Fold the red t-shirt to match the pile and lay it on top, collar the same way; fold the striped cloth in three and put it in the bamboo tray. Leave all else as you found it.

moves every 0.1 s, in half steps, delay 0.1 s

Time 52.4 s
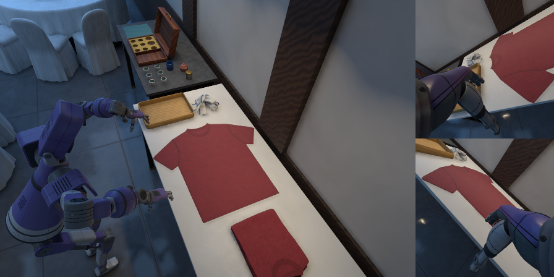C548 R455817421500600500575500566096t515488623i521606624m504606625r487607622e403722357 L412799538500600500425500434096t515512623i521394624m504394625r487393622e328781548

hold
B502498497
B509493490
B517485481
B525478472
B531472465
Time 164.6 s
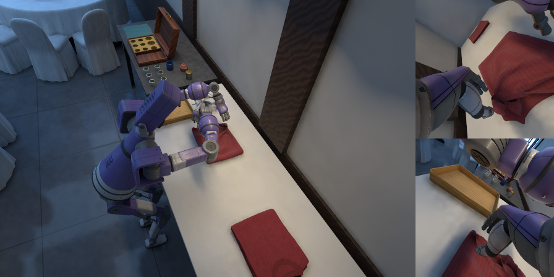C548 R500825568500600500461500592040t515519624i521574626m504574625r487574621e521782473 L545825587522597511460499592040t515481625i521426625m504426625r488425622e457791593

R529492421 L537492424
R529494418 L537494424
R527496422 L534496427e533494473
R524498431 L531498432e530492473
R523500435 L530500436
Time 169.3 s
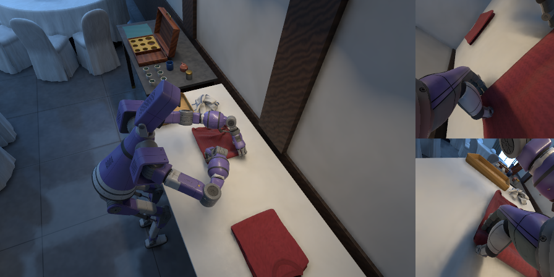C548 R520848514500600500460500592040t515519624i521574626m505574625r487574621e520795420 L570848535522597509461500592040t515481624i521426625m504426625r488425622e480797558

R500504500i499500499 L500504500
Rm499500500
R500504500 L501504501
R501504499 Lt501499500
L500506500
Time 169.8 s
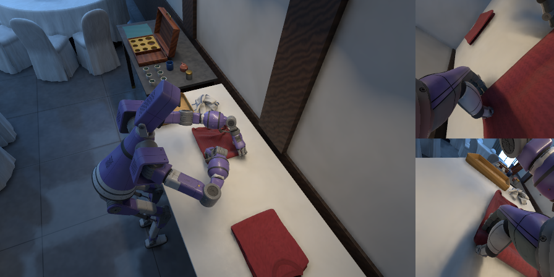C548 R520848514500600500460500592040t515519624i520574625m504574625r487574621e520795420 L570848535522597509461500592040t515481625i521426625m504426625r488425622e480797558

Ri501500501 L500506500
R501504501
hold
hold
R501504499m501500501
hold
hold
hold
R500506500m500501500
L501506501
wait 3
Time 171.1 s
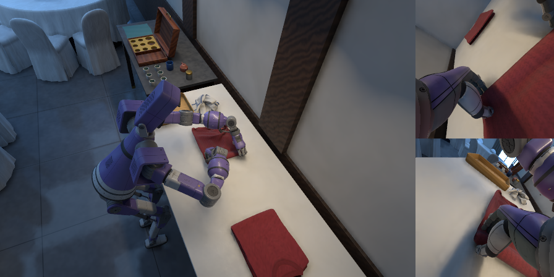C548 R520849514500600501460499592040t515519624i521574625m504574625r487574621e520795420 L570849535522597509461500592040t515480624i521426625m504426625r488425622e481797557

Rm499501501
hold
hold
Ri499500500m500501501 Lt501499499
hold
hold
Lt501499500
hold
Ri501500500
Lt501499501
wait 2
Rt500505500i500495500m500495501r500496500 Lt500495500i500504500m500505500r500506500
Rm500495500
Rt500505500i500495500m500495500r500496500 Lt500495500i500504500m500505500r500506500
Rt500504500i500495500m500494500r500496500 Lt500495500i500504500m500505500r500506500
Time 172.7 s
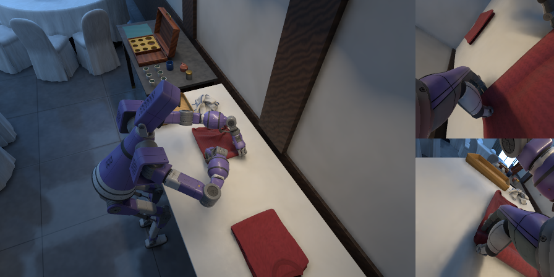C548 R520848514500600501460499592032t515523624i521570625m504570625r487571621e520795421 L570849536522597509461500592034t515478624i521429625m504430625r488430622e481797557

Rt500504500i500495500r500496500 Li500504500m500505500r500506500
Rt500504500i500494500m500495500r500496500 Lt501495500i500504500m500505500r500506500
Rt500505500i500494500m500495500r500496500 Lt501494500i500504500m500505500r500506500
Rt500505500i500494500m500495500r500496500 L501506499t501494500i500504500m500505500r500506500
Rt500505500i500494500m500495500r500496500 Lt501493500i500505500m500505500r500506500
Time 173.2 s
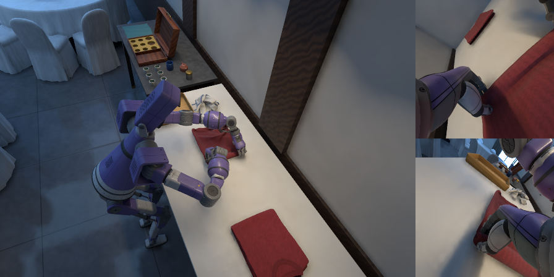C548 R520848514500600501460499592022t515528625i521563626m504565625r487565621e520795421 L570849536522597509461500592025t514475625i521434625m504437626r488439622e481797557

Rt500506500i500493500m500494500r500496500 Lt501495500i500505500m500506500r500506500
Rt500507499i500493499r500496500 Lt501497499i500505500m500506499r500506500
R501508499t500508499i500492499m500494500r500496500 Li500506500m500506499r500506499
R501506499t500507499i500492499m500494499r500495500 Li500507499m500506499r500506499
Rt500504499m500499499r500495500 L500506500i500507499m500506499r500506500
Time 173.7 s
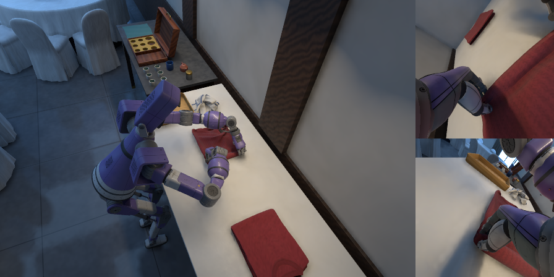C548 R520849514500600501460499592013t515530625i521556626m504559626r487559621e520795421 L570849535522597509461500592019t514475625i521440626m504444626r488448622e481797557

Ri500492499r500495500 Li500507500m500505500
Rt501506499i499494499m501499500r500494500 Li500506500m500505500
R501506499t502522493i498489495m501494498r500493500 Li500508499m500505500
Rt504536485i498482491m501490497 Li500509497m500506499
Rt506546476i498475486m500488494 L501508501t502479495i499513495m500505497
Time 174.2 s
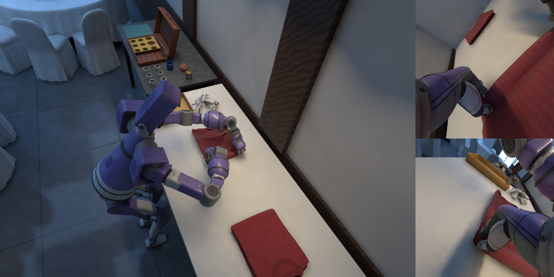C548 R520849514500600500460500592008t514531625i521552626m504557624r487552622e520795421 L570849535522597509461500592013t514476625i522446627m504449626r488453622e481797557

Ri499475487m500489495 Lt504464487i498520491m501509494
Rr502491496 Lt507453478i497524487m501511492
Ri498474487 L500506500t506457480
R500506500t507543477m501490495 Lm500512493
Lt506459479i498524487m500513493
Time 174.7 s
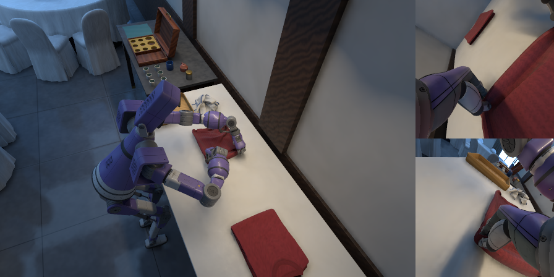C548 R521849514501600500460500592005t514533625i521552626m503554624r487549622e520795421 L570849535522597509461500592004t514469624i520450625m505450625r488453622e481797557

Ri497474486m501490495 Lt506458479i497525487m501514493
Rt507544476
Ri497473486 Li497526486m500515492
Lt507456478
hold
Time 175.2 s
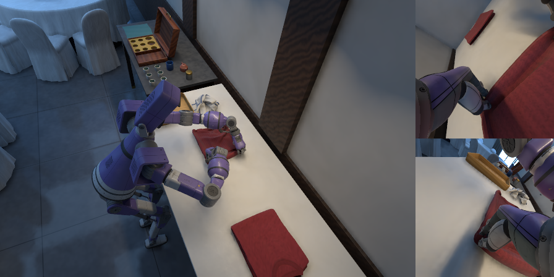C548 R521849514501600500460500592005t514533625i521552626m503553624r487549622e520795421 L570849535522597509461500592003t514469624i521451625m503451626r488453622e481797557

Rt507545476m502490496
Lm501515492
hold
Ri497473486m501489495
hold
hold
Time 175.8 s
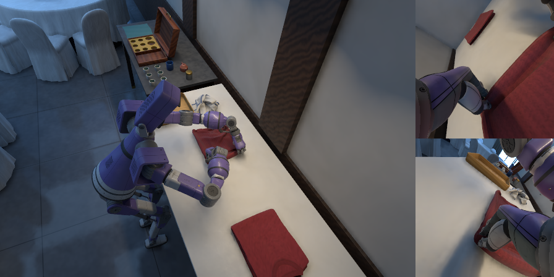C548 R521849514501600500460500592004t515533625i522552626m505553624r487548622e520795421 L570849535522597509461500592003t514469624i521451625m504451626r488453622e481797557

hold
Rt506546476
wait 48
R497494500 L500492503499500499500
R496480501496500501500 L499478504497500497500
R496468504494500500500 L497468506496500499500
R496460504496500499500 L497462506496502499500
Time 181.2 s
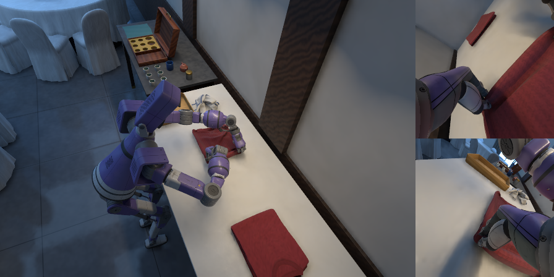C548 R520845514500600498460502592004t515533625i522552626m505553624r487548622e521793422 L570844536523597507461502592003t514468624i521451625m504451626r488452622e479797560

R496456504494500497500 L497456503496502496500
R494452506493502499500 L496452504496500496500
R493450507493502499500 L496452507494502497500
R493448504494500497500 L496450507493502499500
R493450504494500497500e508466514 L493450504493502499500
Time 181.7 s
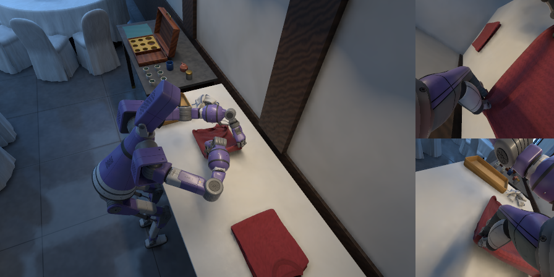C548 R519831515503600493461508592004t515533625i522552626m505553624r487548622e523787425 L569832537525597502463508592003t514468624i521451625m504451627r487452622e478794565

R491450506493500499500 L493448504493502496500
R490450504492500497500 L491452506494502497500
R492454503493500499500 L493456504493502499500
R492456503494500497500 L493456504
R492460503494500497500 L492460503494500497500
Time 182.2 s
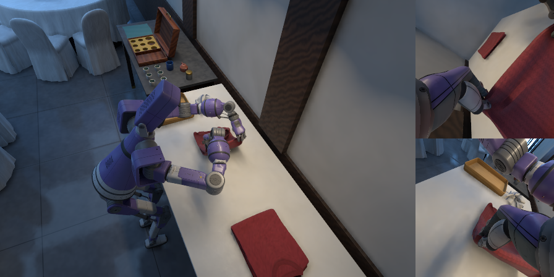C548 R517818516505599487461514591004t515533625i522552626m505552624r487548622e525779429 L567818538528596496464514592003t514468624i521451625m504450627r487452622e477790570

R492464503496500499500 L493464501494502497500
R493470501496500499500 L494472503496502499500
R497484500 L497484503r500501499
hold
hold
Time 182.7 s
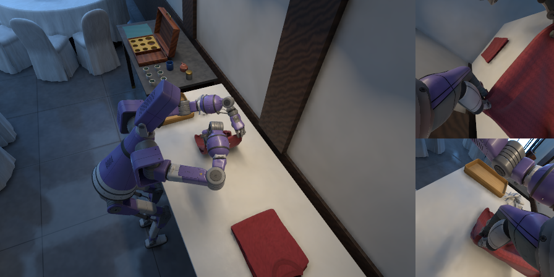C548 R515812516506598484461517591004t515533625i522551626m505552624r487548622e526775432 L565812538529595493465517592003t514468624i521451625m504450627r487452622e476789572

R499500499 L501500499
hold
hold
hold
R499486501499500499500 L497486500499500499500e497492508
R497472500 L496472501497500497500e496488513
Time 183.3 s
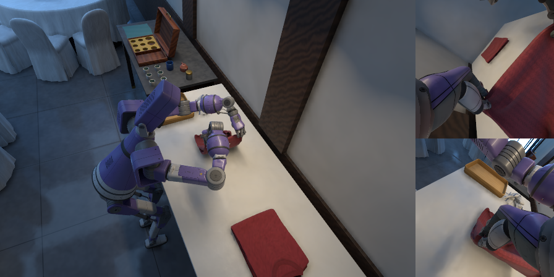C548 R515810516507598483461518590004t515533625i522551626m505552624r487548622e526774432 L565810538530595493465518592003t514468624i521451625m504450627r487452622e476789572

R496462501496500499500 L494462503496502496500
R496460501496500499500e501470513 L494460500496502496500
R494458500496500499500e500468511 L496458501496502496500
R494454500494500497500e500470514 L494456500494502494500
R494450500494500497500e499464516 L494450497494502494500
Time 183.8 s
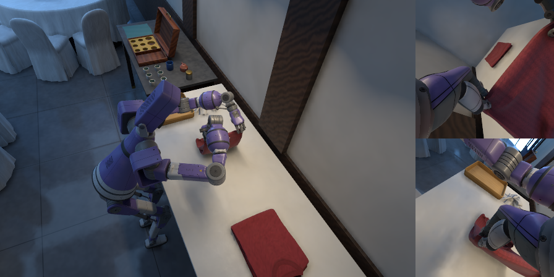C548 R514799516508598480461522590004t515533625i522551626m505552624r487548622e526767435 L564799538534593488468523592003t514468624i521451625m504450627r487452622e475785575

R493450499494500497500 L493452499494502494500
R494446497496500496500 L494446497494502494500
R493448496494500497500 L494448497494502494500
R493444496494500497500 L493444496493504493500
R493442496494500497500 L493444496493502493500
